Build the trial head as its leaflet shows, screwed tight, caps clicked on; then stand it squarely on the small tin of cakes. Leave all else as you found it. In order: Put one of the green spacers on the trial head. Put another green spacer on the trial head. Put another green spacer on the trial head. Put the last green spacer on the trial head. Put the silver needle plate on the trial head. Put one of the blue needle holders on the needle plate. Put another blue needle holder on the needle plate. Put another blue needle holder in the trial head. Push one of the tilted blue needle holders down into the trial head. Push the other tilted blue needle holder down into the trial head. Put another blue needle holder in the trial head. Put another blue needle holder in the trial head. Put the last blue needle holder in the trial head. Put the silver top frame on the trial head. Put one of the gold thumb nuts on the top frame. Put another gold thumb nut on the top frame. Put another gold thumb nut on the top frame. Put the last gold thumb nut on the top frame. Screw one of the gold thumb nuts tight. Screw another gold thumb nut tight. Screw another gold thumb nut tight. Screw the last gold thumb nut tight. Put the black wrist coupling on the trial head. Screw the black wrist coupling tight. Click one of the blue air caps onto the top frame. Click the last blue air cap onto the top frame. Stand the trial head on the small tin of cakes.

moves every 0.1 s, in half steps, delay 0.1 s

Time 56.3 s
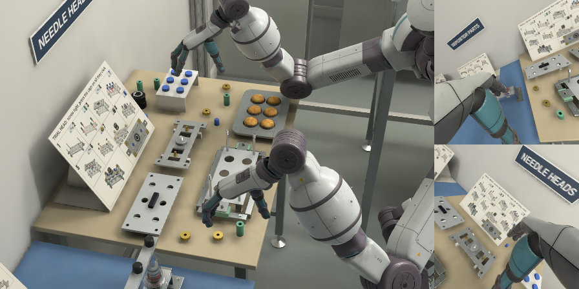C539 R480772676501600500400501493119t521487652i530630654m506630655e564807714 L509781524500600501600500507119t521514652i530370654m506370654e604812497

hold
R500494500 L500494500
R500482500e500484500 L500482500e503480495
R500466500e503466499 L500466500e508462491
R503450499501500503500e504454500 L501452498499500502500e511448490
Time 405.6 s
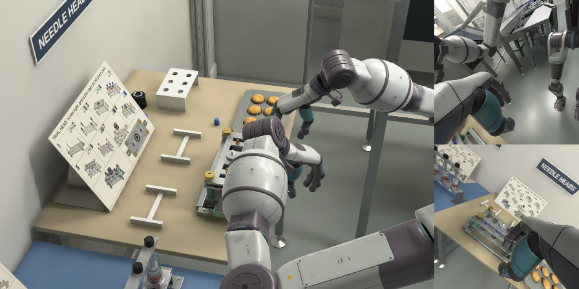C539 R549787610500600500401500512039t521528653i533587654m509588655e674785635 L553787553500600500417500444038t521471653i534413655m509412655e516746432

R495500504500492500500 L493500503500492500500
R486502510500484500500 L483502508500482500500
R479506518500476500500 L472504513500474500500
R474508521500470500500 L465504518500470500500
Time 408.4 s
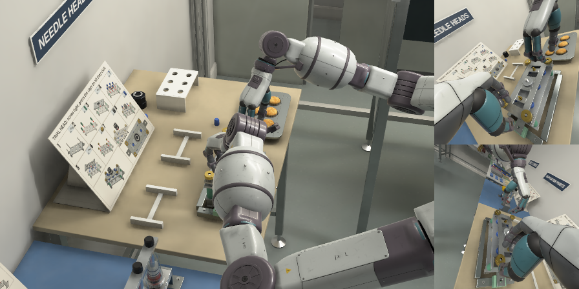C539 R524793631500600500438500422039t521528653i533587654m509588655e642772640 L500792578501600500566500425038t521471653i534413655m509412655e517752443

L464504519498464503500
L468506517499468502500
L475502513501474503500
L481502507501482503500
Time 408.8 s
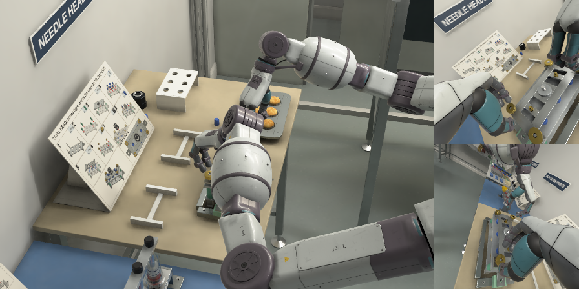C539 R524794631500600500438500422039t521528653i533587654m509588655e642772640 L492793583501600500583499445038t521471653i534413655m509412655e517753452

L492502505499490502500
L497500501
hold
hold
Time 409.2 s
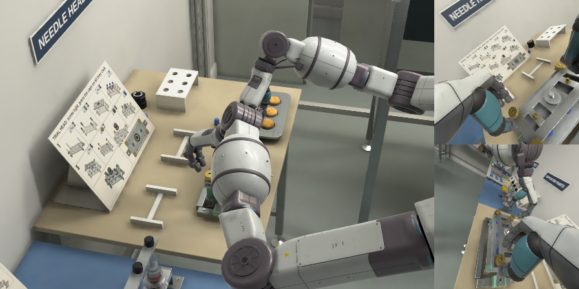C539 R524793631500600500438500422039t521528653i533587654m509588655e642772640 L490794584500600500588500453038t521471653i534413655m509412655e517753455

hold
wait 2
R502518501 L500516504
R501536503t500501500i500499500m500498500 L500532507t500499500i500502500m500502500
R502540504t500504500i500496500m500495500 L501538506t500495500i500506500m500505500
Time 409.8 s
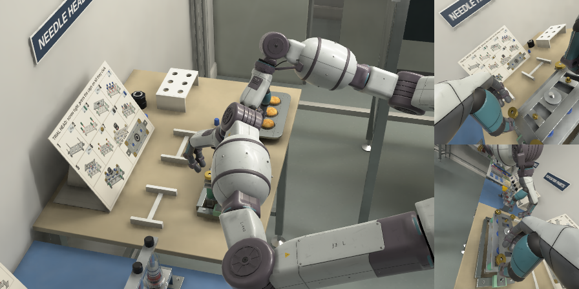C539 R524794631500600500438500422039t521528653i533587654m509588655e642772640 L490794584500600500588500453038t521471653i534413655m509412655e518754456

R501528503t500508500i500492500m500491500 L498526506t500492500i500509500m500508500
R501516503t500510500i500490500m500490500 L501514503t500489500i500510500m500510500
R500508500t500510500i500489500 Lt500490500i500506500m500510500
Rt500506500i501500500m500499499 L500502500t501503500m500505500
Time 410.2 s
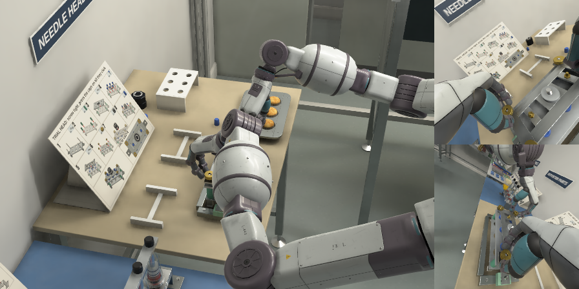C539 R524801632500600500438500422024t521535653i534580655m509580655e643774639 L490801585500600500588500453023t521465653i534422655m509421655e519757456

Rt501502499i499499499m500497498 Lt501497499i499504499m500501499
Rt501507497i499497498m500495497 Lt501491497i498506498m500503497
R500502500t501511496i498494498m500492497 Lt501484496i498507498m500505497
Lt502484496i499507498
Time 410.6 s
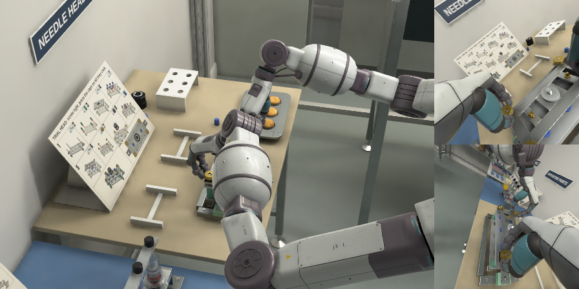C539 R524801632500600500438500422021t521537653i534578654m509579654e643774639 L490801585500600500588500453020t521464653i534423655m509423654e519757456

Rt501511497i499493498m499492498 Lm500506498
L500500500500502500500i499508498
R500500500500510500500 L500500500500510500500e495490490
R500500500500522500500 L500500500500522500500
